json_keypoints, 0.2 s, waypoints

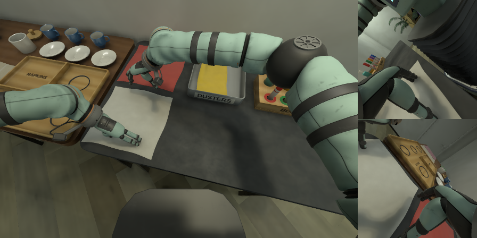R 554 135 54, 8 -1 -100, 25 97 2, 81, tips 12 -11 103, 18 89 104, 3 90 105. L 352 185 11, 3 -3 -100, 26 97 -2, 81, tips 13 10 103, 18 -89 104, 4 -90 105. Base. Head 0 49. Camera 182 2 467, 48 0 -88, 0 -100 0
{"right": {"points": [543.7, 135.6, 173.2, 541.3, 86.2, 52.9, 566.4, 183.6, 54.4], "thumb": [12.4, -10.7, 103.0], "index": [18.2, 89.0, 104.2], "middle": [3.4, 89.8, 105.4]}, "left": {"points": [348.4, 189.1, 130.9, 364.9, 233.9, 9.8, 339.0, 136.7, 12.1], "thumb": [12.6, 10.2, 103.3], "index": [17.8, -88.7, 104.4], "middle": [3.5, -89.8, 105.3]}, "base": [0.0, 0.0, 0.000], "head": [0.002, 0.851]}

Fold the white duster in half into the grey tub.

{"right": {"points": [535.9, 151.0, 166.7, 529.7, 103.6, 45.7, 555.8, 200.7, 48.1], "thumb": [12.4, -10.9, 102.9], "index": [18.2, 89.1, 104.7], "middle": [3.4, 89.9, 105.7]}, "left": {"points": [348.7, 189.5, 129.8, 365.0, 234.1, 8.7, 339.1, 136.9, 11.2], "thumb": [14.5, 11.1, 102.3], "index": [17.8, -88.9, 104.5], "middle": [3.5, -89.7, 105.4]}, "base": [0.0, 0.1, 0.000], "head": [0.003, 0.851]}
